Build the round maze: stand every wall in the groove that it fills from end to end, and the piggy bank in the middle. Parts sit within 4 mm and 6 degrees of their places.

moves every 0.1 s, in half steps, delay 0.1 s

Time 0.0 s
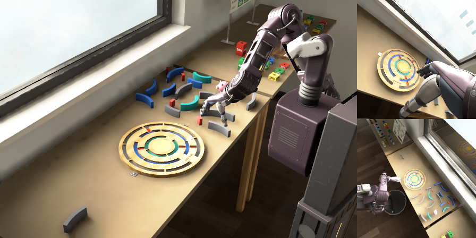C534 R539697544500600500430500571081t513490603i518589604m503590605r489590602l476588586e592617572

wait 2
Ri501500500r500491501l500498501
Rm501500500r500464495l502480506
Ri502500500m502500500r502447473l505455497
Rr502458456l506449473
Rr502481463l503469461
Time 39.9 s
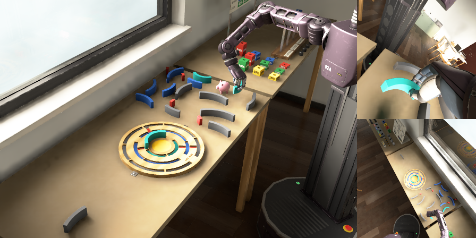C534 R582744681500600500565500424010t513526604i520548605m505548605r492533554l484530550e614665723

hold
R495466487502506501500
R484438470502512501500
R473446447500522500500
R463470431499532497500
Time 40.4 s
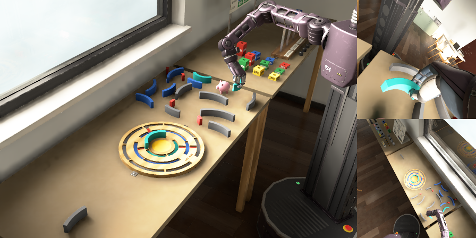C534 R580736678500600500560501420010t513526604i520548605m505548605r492533554l484530550e614664724

R455482420499536497500
R455486420500536500500
R457488419500538500500
R457490419500538500500e461502468
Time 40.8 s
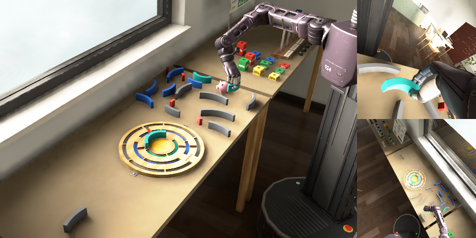C534 R571733662501600500538500407010t513526604i520548605m505548605r492533554l484530550e607666718

R455492420500538500500
R455494420500538500500
R456498419500538500500
R456500419500538500500
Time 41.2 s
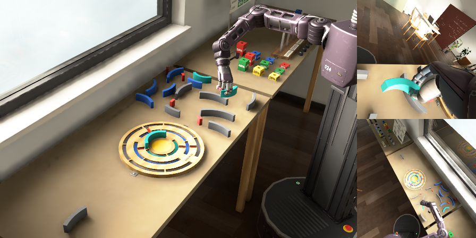C534 R561731645502600500511500401010t513526604i520548605m505548605r492533554l484530550e599667710

R458502420500538500500
R458506420499536502500
R457508422499536502500
R457510422500538500500e464500439
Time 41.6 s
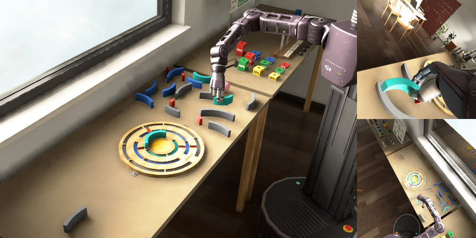C534 R552732629503600499485500401010t513526604i520548605m505548605r492533554l484530550e591668699

R459512423500538500500e463494431
R461512427499536502500
R469510442499528502500
R480506462500518500500
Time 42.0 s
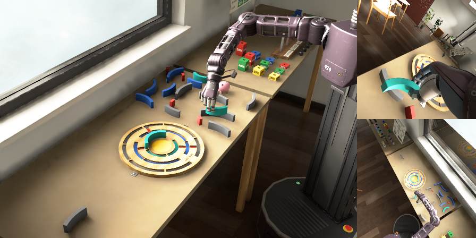C534 R543735613503600498460499408010t513526604i520548605m505548605r492533554l484530550e584667686

R493502483
hold
R502500501
hold
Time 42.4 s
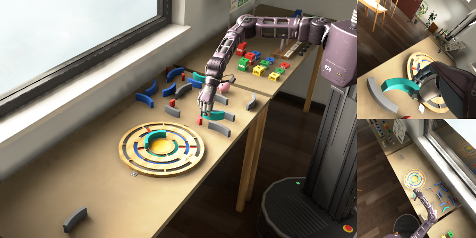C534 R541735610503600498455500411010t513526604i520548605m505548605r492533554l484530550e584668683

hold
B502501499
R503498499 B508505497
B516511493
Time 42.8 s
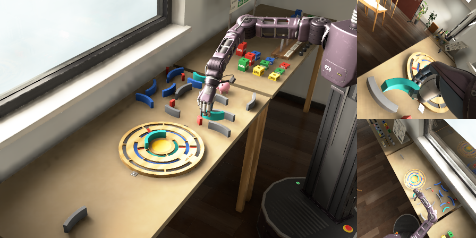C534 R541735610503600498455499411010t513526604i520548605m505548605r492533554l484530550e583668682

B524516489
B532521486
R501500496500502500500 B538525484
R499500497 B544529481
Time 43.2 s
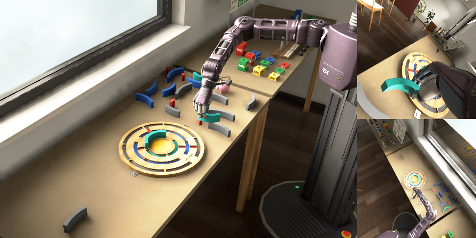C534 R533735603503600498452499412010t513526604i520548605m505548605r492533554l484530550e577668673

B548532478
B552534476
R501500498 B555535476
B557536475
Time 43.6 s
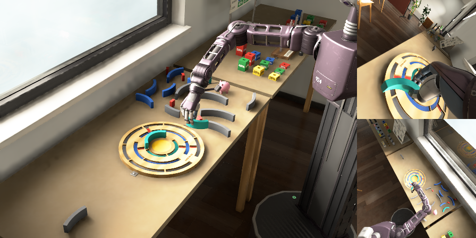C534 R519735591502600497445499416010t513526604i520548605m505548605r492533554l484530550e567668657

B557536475
B556536476
B552534477
B549532478
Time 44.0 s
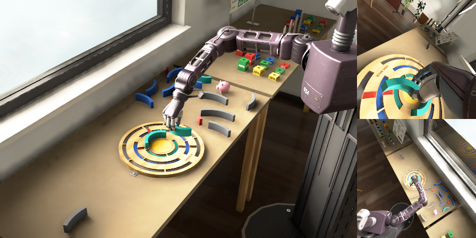C534 R501735578502600497439499421010t513526604i520548605m505548605r492533554l484530550e555668641

B543528481
B538525483
B531520486
B523516490
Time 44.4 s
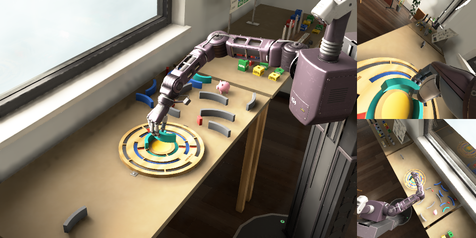C534 R487735570502600497435499424010t513526604i520548605m505548605r492533554l484530550e546668631

B515510494
B507505497
hold
hold
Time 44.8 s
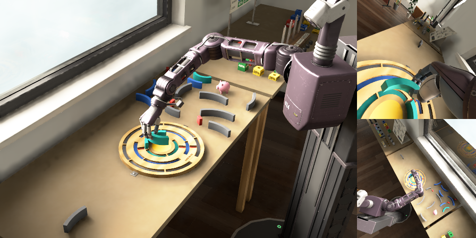C534 R483735567502600497433499426010t513526604i520548605m505548605r492533554l484530550e544668628

hold
hold
R495512492
R491520488
